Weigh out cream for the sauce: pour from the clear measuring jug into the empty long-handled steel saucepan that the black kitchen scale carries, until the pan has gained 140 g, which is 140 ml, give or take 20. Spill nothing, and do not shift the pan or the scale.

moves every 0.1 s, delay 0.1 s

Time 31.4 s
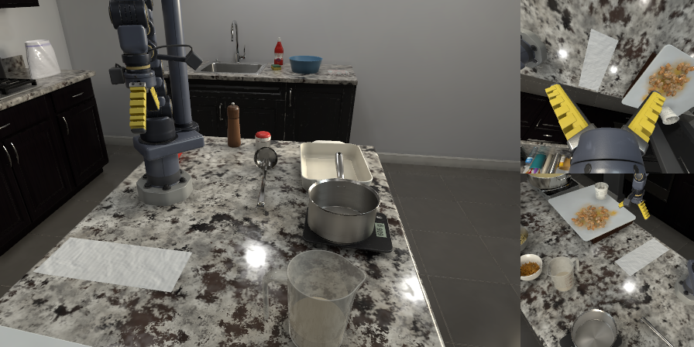C527 R449551401503600498509497400088e435482444

hold
R504502499499501498500
R511503496498501496500
R522505493497502492500
R533508490496503489497
R540509489495505486500
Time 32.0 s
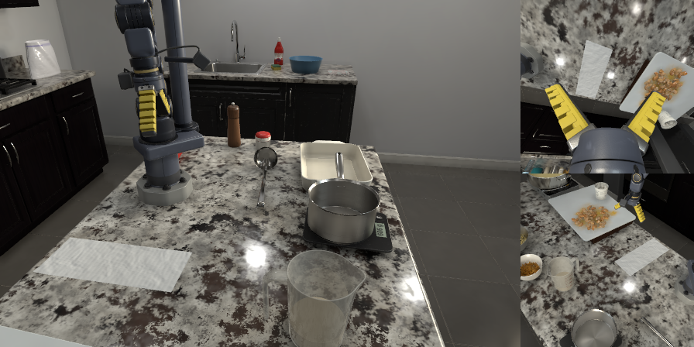C527 R456552398512599494506493400086e436483443

R543508489495507484494
R542506489495508484500
R541505489496508485492
R539505490497509485500
R536505490498511485489
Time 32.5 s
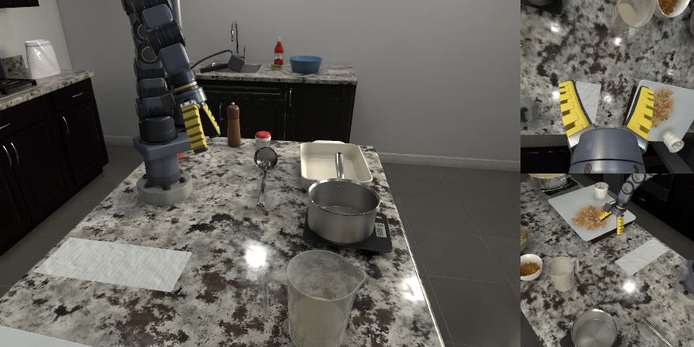C527 R478556392537591483490486402073e440488439

R534505491498511486500
R532505491499512487489
R529505491500513487500
R526506491500513487489
R524507492500513488500
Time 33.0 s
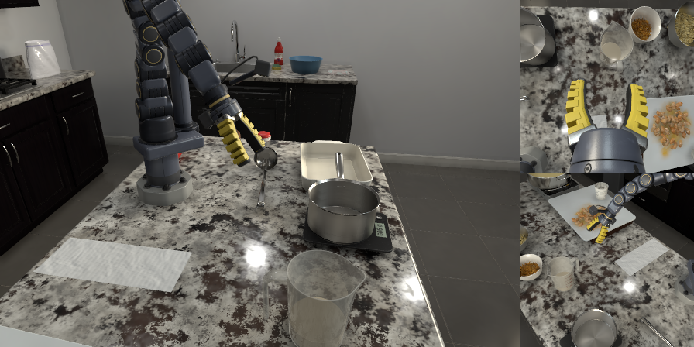C527 R496559387554579471464491407051e445494435

R521508492501514490491
R518509492502515491500
R516511491502515491492
R514513492502516491500
R511514493502516492496
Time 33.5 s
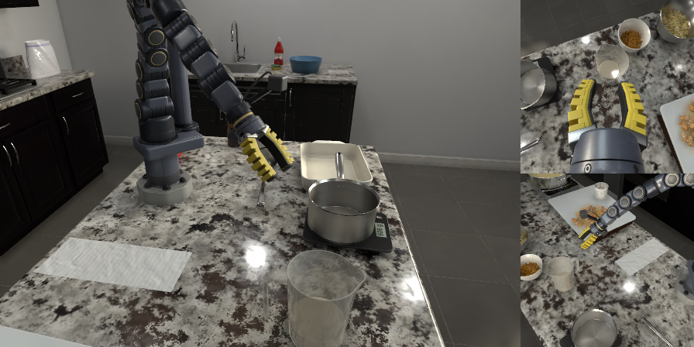C527 R507564382558570458439503420033e451500432

R508516494503516493500
R506518494503517494500
R504521495503517496500
R501523495503517497500
R499523496502517497500
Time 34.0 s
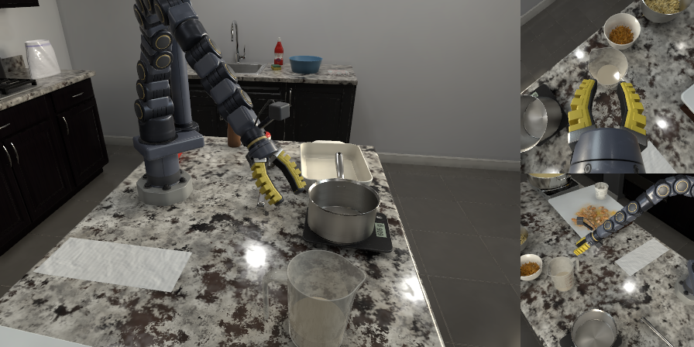C527 R510574378550566444419514444031e459507430

R497524497502517497500
R494527497502518498500e518517500
R491529498501518500500
R489531499501518501500
R487534499500518501500
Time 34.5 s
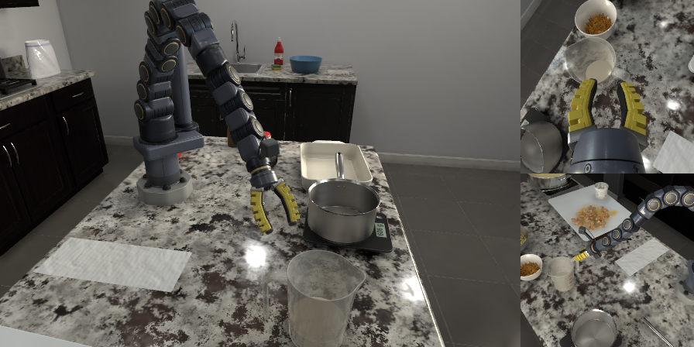C527 R507589377532567433405519474031e468516429

R486538499500516502500
R487540497500514502500
R490534496499510501500
R495525495499505501500
R499514497
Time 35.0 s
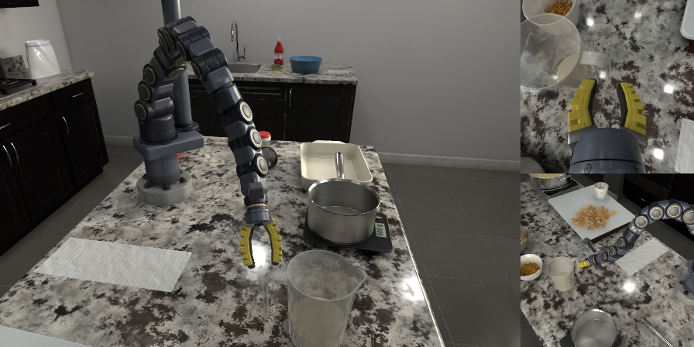C527 R501609375512567427401517499031e474532426

R499507500
hold
R500500500
hold
R501501497
R502504494
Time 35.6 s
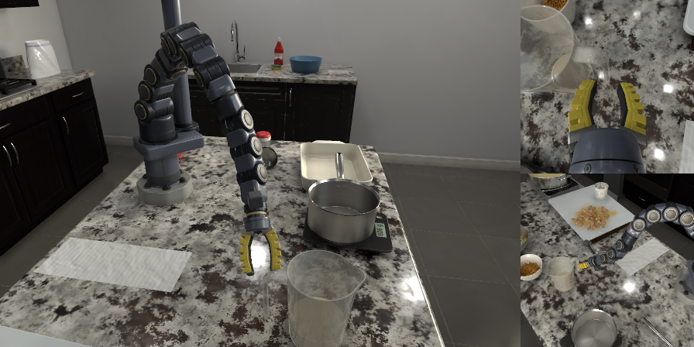C527 R501611374512568427401517499031e475536425

R503509490500501500500
R504513485
R503513484
R502513487
R502509489
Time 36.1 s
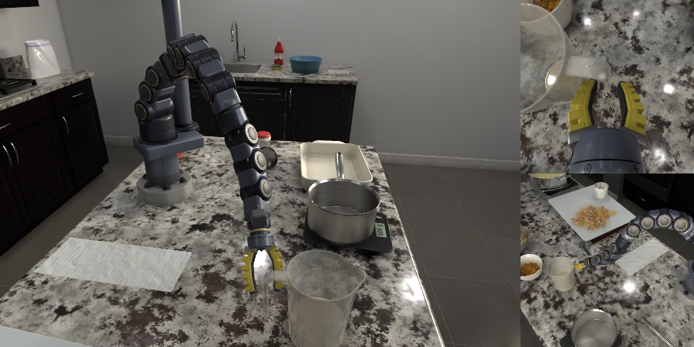C527 R502617368511568427401516500031e478542422

R502508491
R501506494
hold
hold
R500499500500500500469
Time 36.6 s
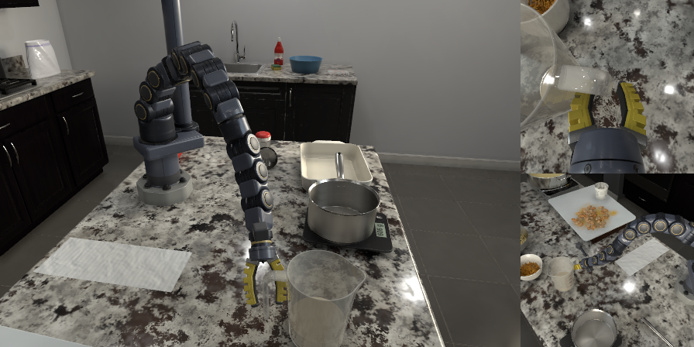C527 R503620364511568427401517500031e480546420

hold
hold
hold
hold
R500501499
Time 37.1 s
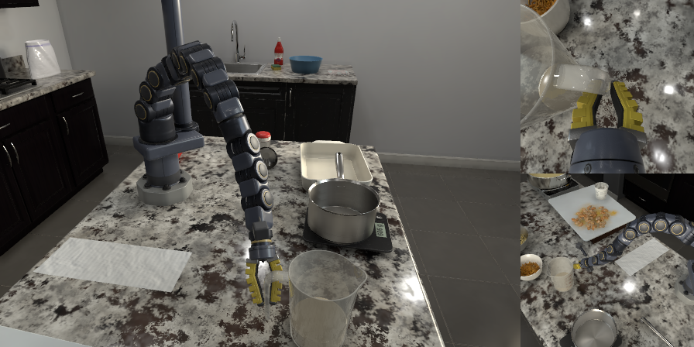C527 R503620364511568427401516500006e480546420

hold
hold
R500498499
R500494499500501499500
R499487499
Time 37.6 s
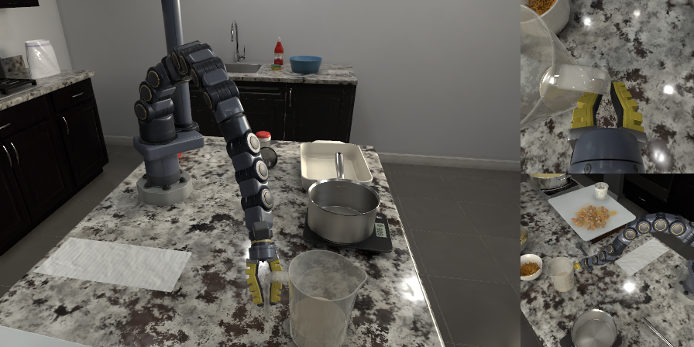C527 R503620364511568428401516500005e480545420

R500481499
R500479500
R500479501
R501483500
R501488500
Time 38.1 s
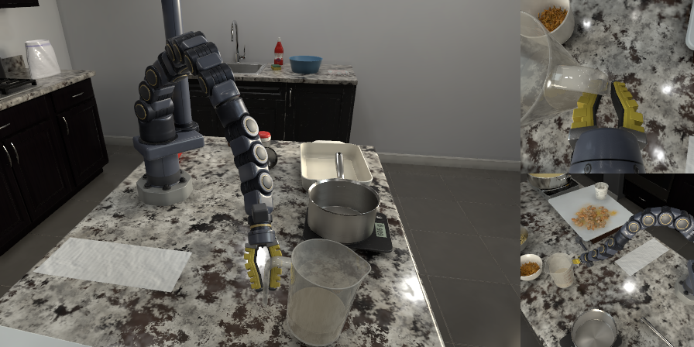C527 R502610364510568427401516501007e478538421

R500494500
hold
hold
R501493500500500498500
R501485501
R500476504500499498500
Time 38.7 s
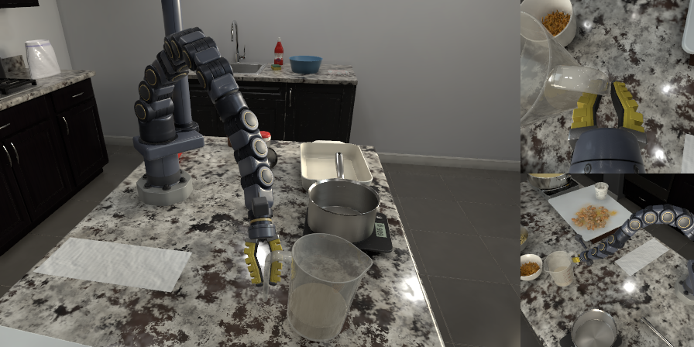C527 R503607364511568427401516501007e477535422

R500469509
R500462516500496498500
R499461525500493498500e483463518
R498464534500489499500e480464522
R497469540500487500500
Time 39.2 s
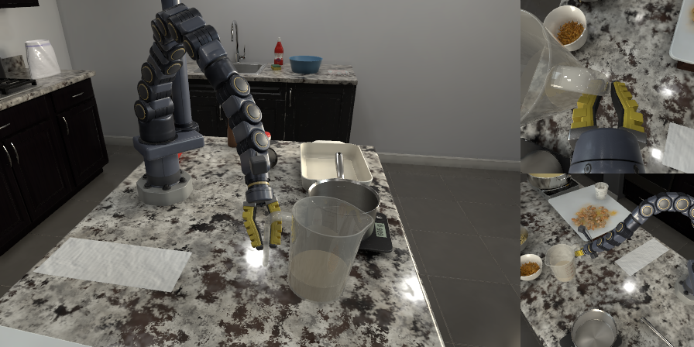C527 R502591372516568428402518495007e471520428

R499475542500486503500
R500479540499486507500
R501482534497488511500
R502484529496491514500
R504487525496493515500
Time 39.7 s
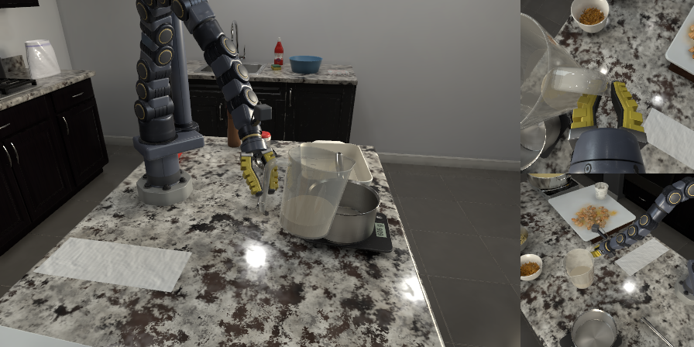C527 R502577393525568432405506470007e465505444

R506488524496493515500
R507489523495494515500
R507491523494495516500
R507494523494495516500
R508496523494496515500
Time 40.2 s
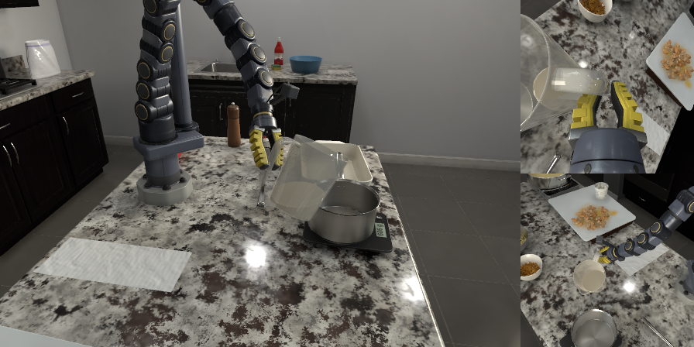C527 R504572406512567427412473460006e473500458

R509499523494497514500
R509502523494497514500e523508523
R507506521494498513500
R506511519495499510500
R503512513497500506500
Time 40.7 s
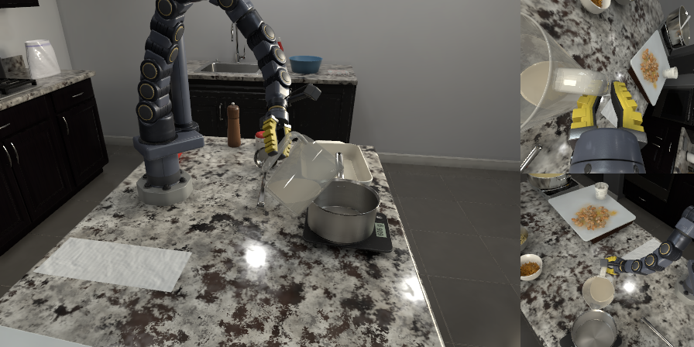C527 R509573419498560420427445460006e484504470

R502511508499500502500
R500507504
R500502502500500500500
hold
hold
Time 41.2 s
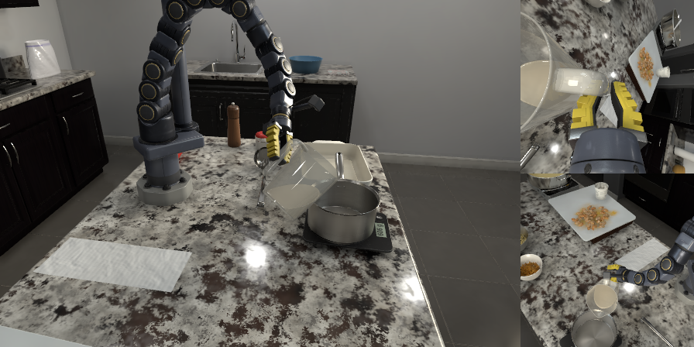C527 R510578423494558418430439462006e489508473

hold
R500499500500500500500
hold
hold
hold
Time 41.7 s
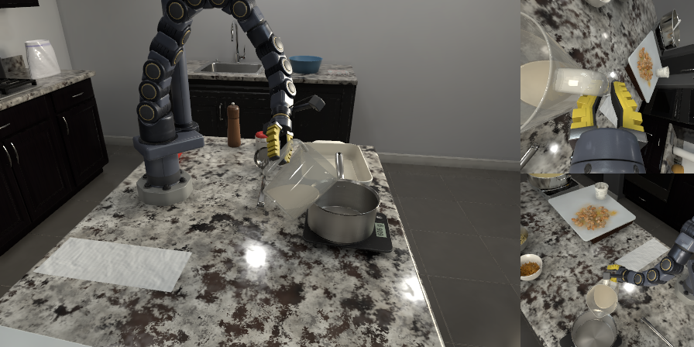C527 R510578423494557418431439462006e489508473

hold
hold
hold
hold
R501499500500500502500
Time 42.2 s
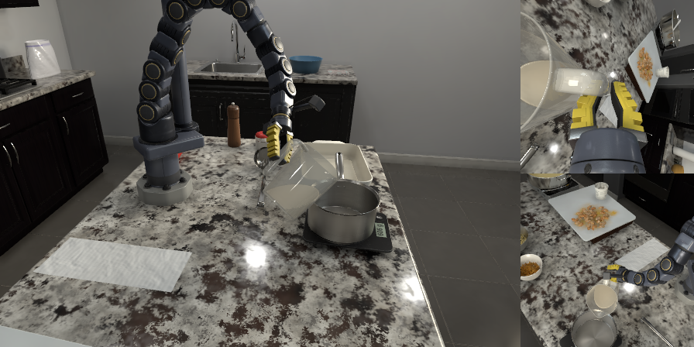C527 R510578423494557418431439462006e489508473

R502499501499500504500
R504497502497500506500
R506496502497500507500
R507495503497500507500
R507494503496500508500
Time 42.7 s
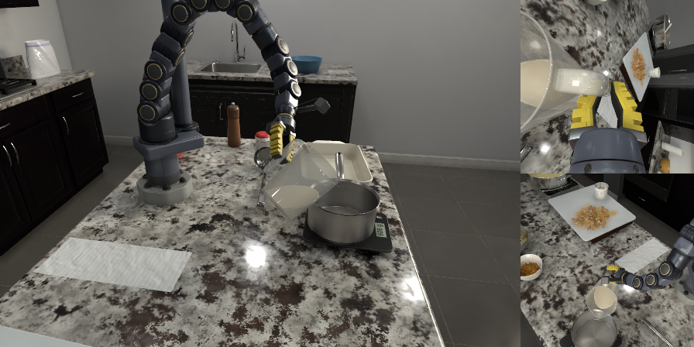C527 R511577423489554417437431464006e492510474

R507495504496500508500
R506496503497500507500
R505496502497499505500
R504497502498499503500
R502498502499500502500
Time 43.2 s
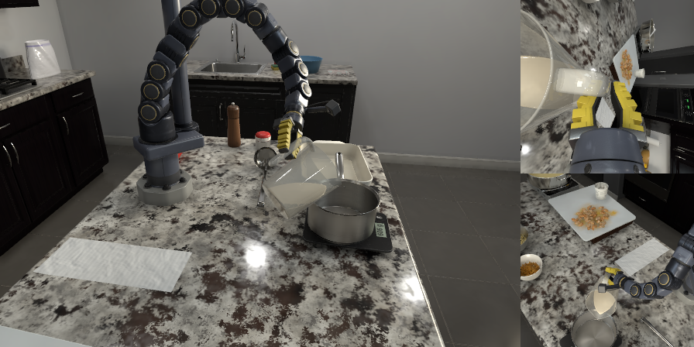C527 R515575425482546413447421469005e497513477

R501499501499500502500
R501499500
R501498500500500501500
R501498501500500501500
R501499501499500501500
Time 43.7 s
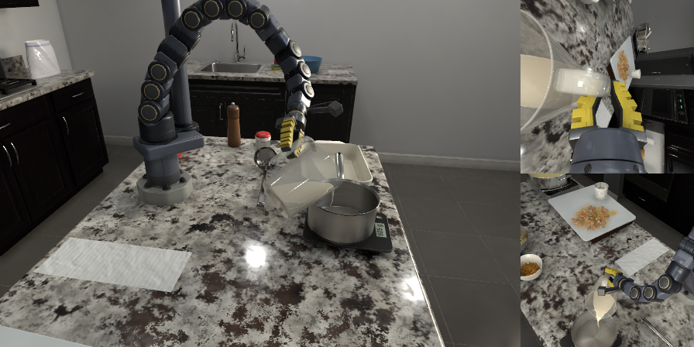C527 R516574425481544413450419470005e498514478

hold
R501499500
R501499500500500501500
R501499501
R501499501499500501500
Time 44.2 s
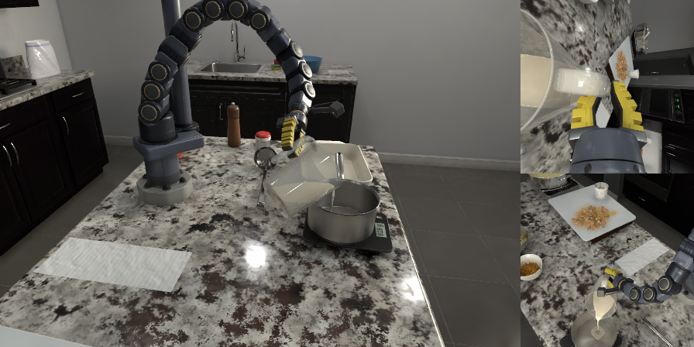C527 R516574425480543412452418471005e499514479

hold
R501499501500500501500
hold
R501499501
R501499500
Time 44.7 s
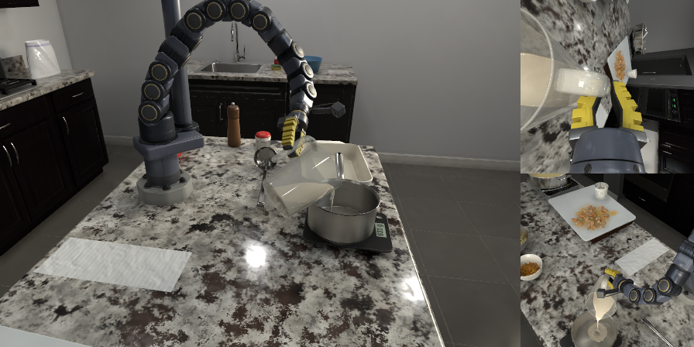C527 R516574425479542412453416471005e500515479

hold
hold
hold
hold
hold
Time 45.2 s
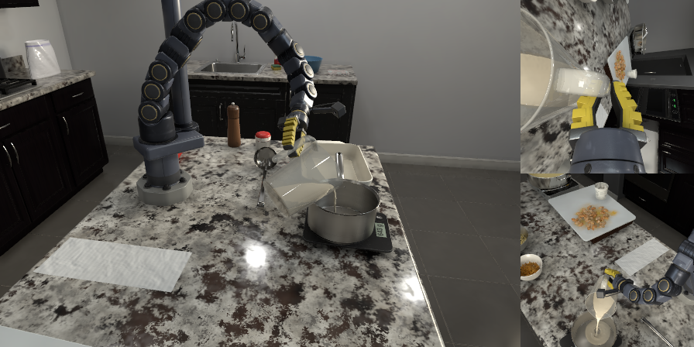C527 R517574425479542412453416471005e500515479

hold
R501499501499500501500
R502498502498500502500
R502498502498500502500
R502498501
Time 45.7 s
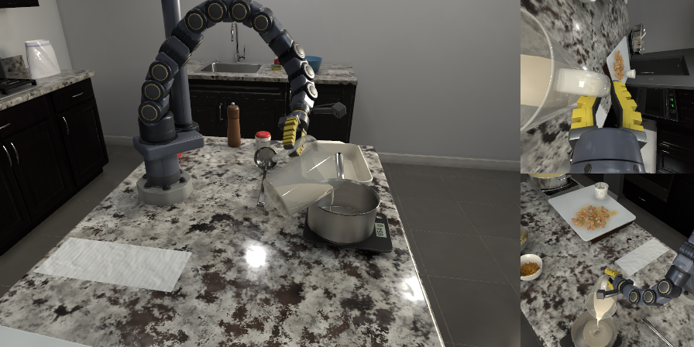C527 R517574426478541411455415472005e501516480

R502499501499500501500
R501499501
R501498500499500501500
R501498500499500502500
R501499501
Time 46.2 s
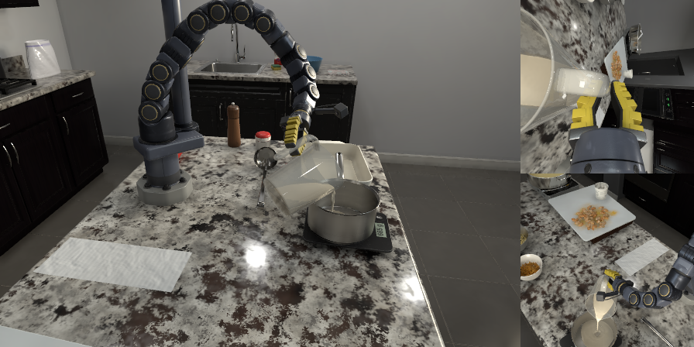C527 R518573426477538411457414474005e502516481

R501499501500500501500
R501498501499500501500
R501498501499500501500
R502499501499500501500
R502499501500500502500
